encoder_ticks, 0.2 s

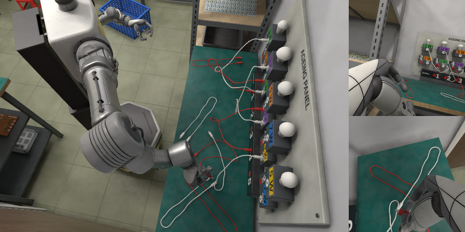R joints 9 118 -80 124 13 -26 -110, 324 -669 942, 76 -11 -64, -63 -39 -68, 0, tips 18 38 122, 19 60 123, 7 48 68, -11 46 61. L joints -31 21 4 140 83 -48 -7, 359 186 940, 17 -84 -52, -90 8 -43, 11, tips 17 -32 122, 18 -70 124, 7 -47 80, -11 -44 71. Torso joints 795. Base. Camera 142 -787 1868, 15 42 -90, 92 -38 -2
2147,3396,1142,3464,2194,1752,791,0,18,38,122,19,60,123,7,48,68,-11,46,61,1697,2285,2094,3640,2988,1497,1969,11,17,-32,122,18,-70,124,7,-47,80,-11,-44,71,795,0,0,2048

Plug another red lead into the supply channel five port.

2155,3366,1162,3382,2173,1809,748,0,19,49,119,21,49,118,7,48,68,-11,46,61,1697,2284,2093,3640,2987,1497,1970,11,16,-32,122,18,-70,123,7,-47,80,-11,-44,71,795,0,0,2048
